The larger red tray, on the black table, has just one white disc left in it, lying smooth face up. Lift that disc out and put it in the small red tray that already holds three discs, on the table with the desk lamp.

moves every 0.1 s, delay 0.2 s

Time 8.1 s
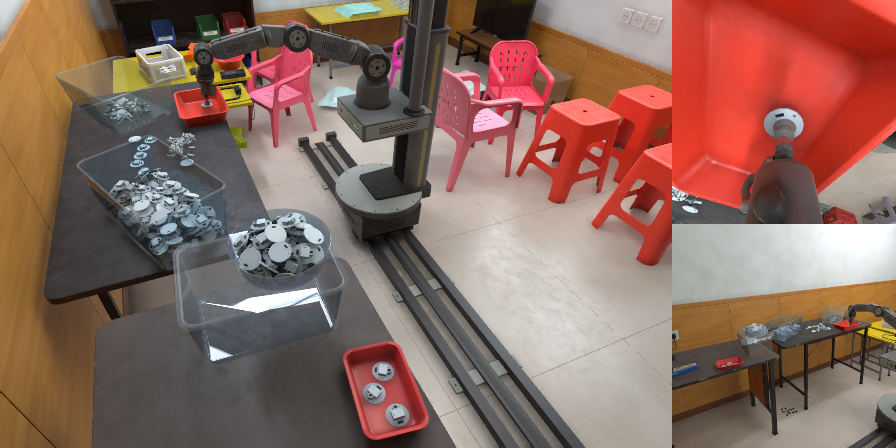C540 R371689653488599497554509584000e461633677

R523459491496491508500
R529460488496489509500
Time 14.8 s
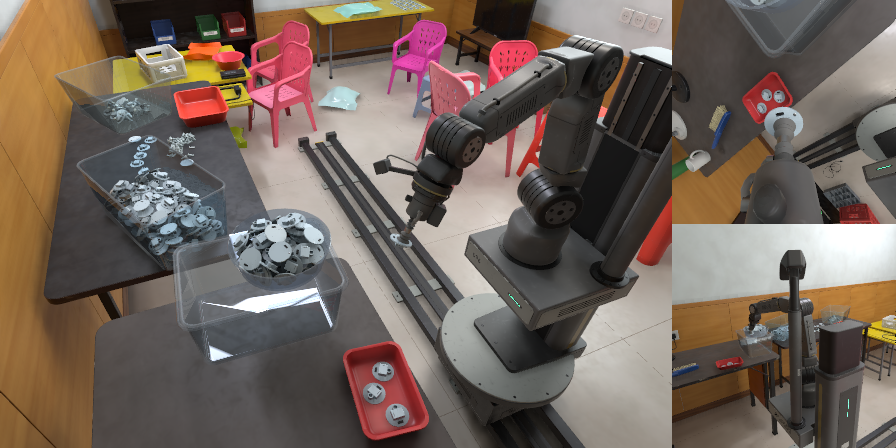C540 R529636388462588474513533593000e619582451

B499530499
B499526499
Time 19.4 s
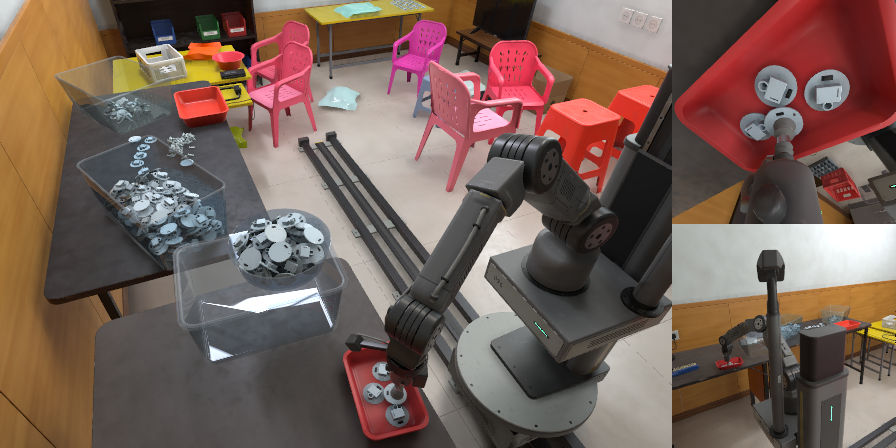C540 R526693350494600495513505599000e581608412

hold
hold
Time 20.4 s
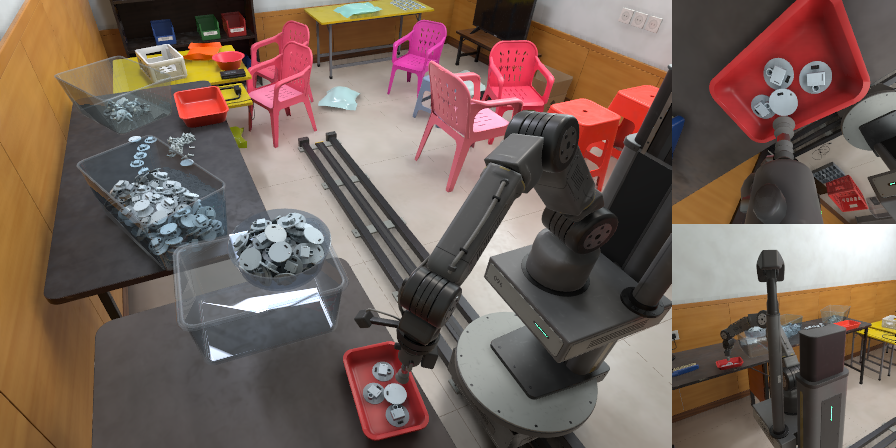C540 R529677352482597485511517598040e593597420

R513470510493500509500
R511475510494500507500
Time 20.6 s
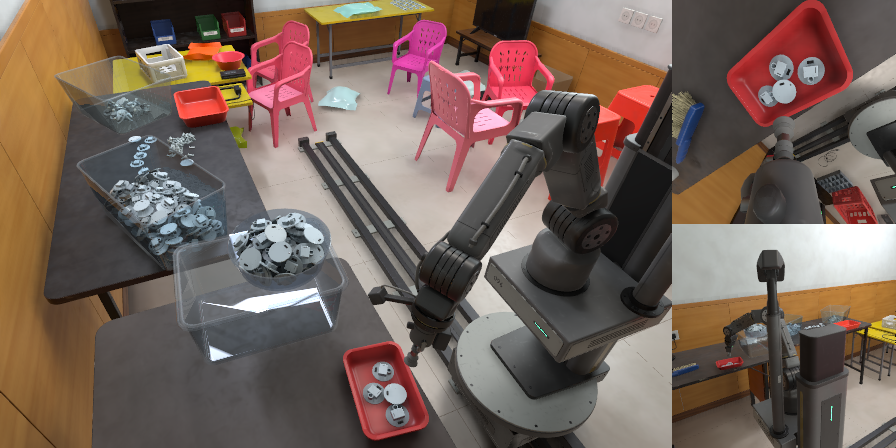C540 R532668355473594479510524597040e601591425

R509481507495500506500
R506487505497500504500
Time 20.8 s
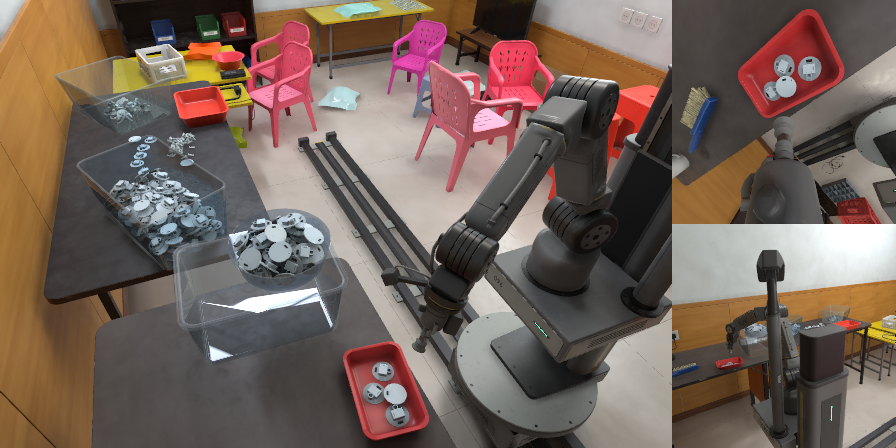C540 R535663357468591475508529595040e608587428

R503493503498500502500
hold
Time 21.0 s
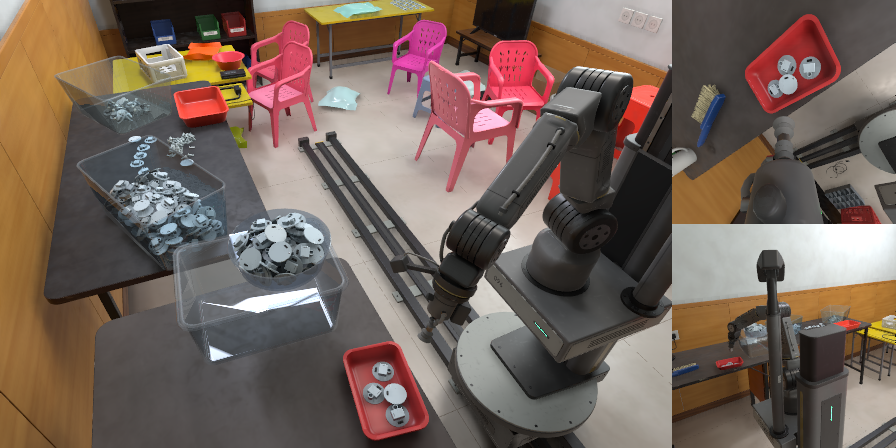C540 R536659358465589473507532595040e612585429

hold
hold
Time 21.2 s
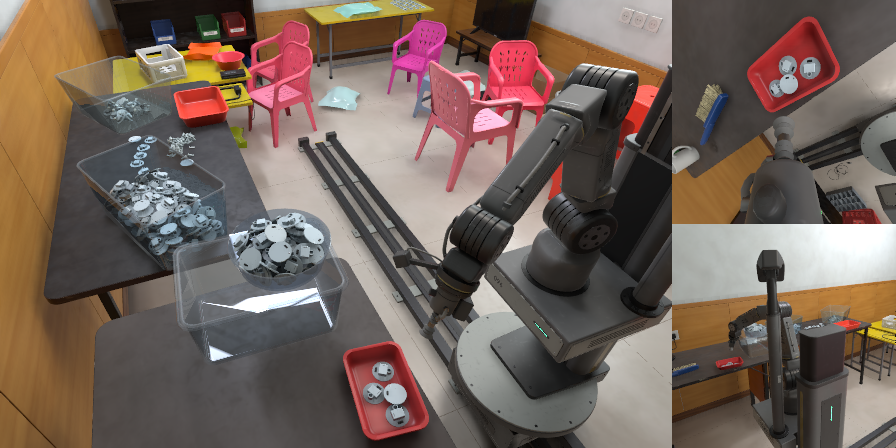C540 R536659359464589472507533594040e613585430

hold
hold
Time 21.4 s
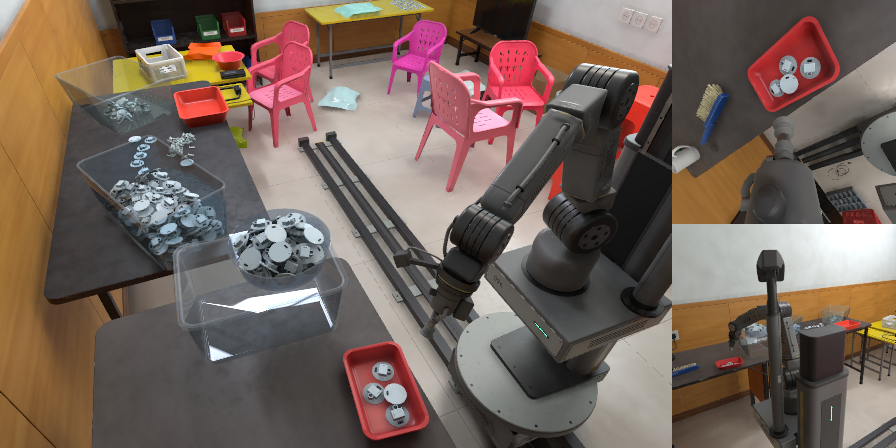C540 R536659359464589472507533594040e613585430

hold
hold
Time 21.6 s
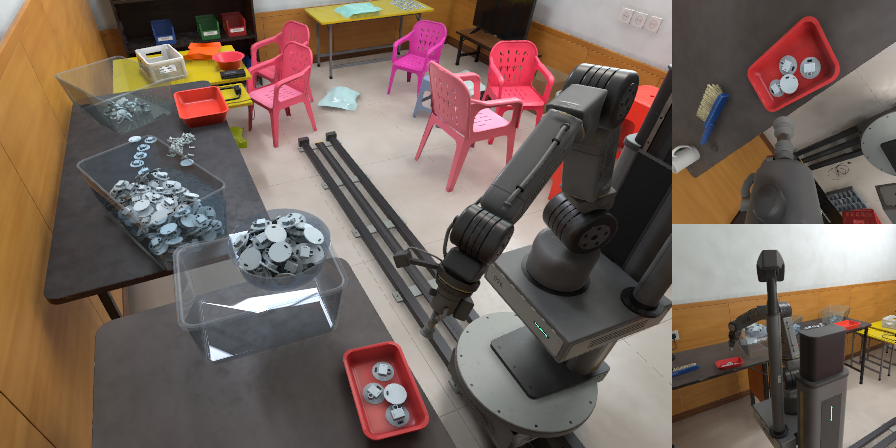C540 R536659359464589472507533594040e613585430

hold
hold
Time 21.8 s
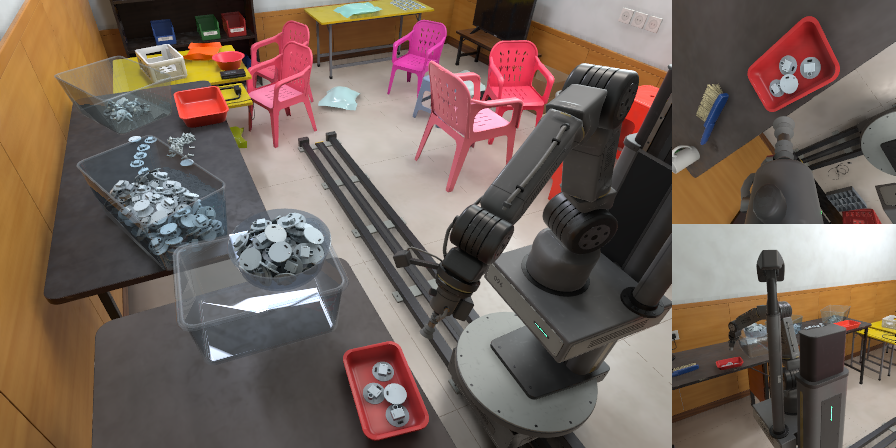C540 R536659359464589472507533594040e613585430

hold
hold
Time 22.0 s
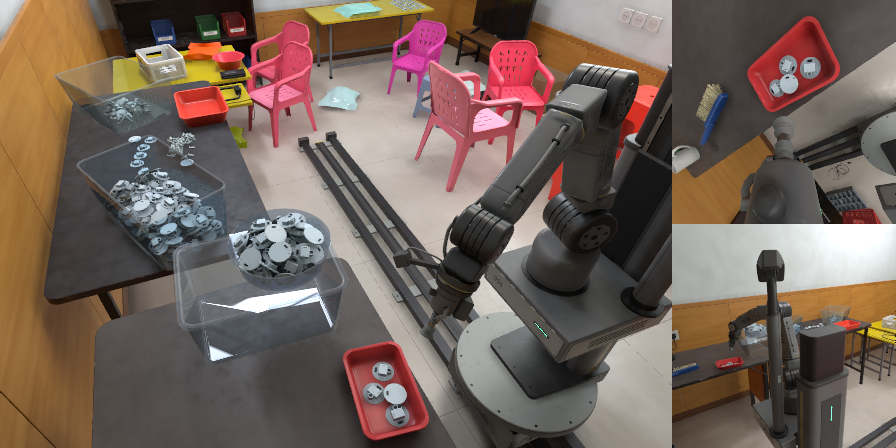C540 R536659359464589472507533594040e613585430

done
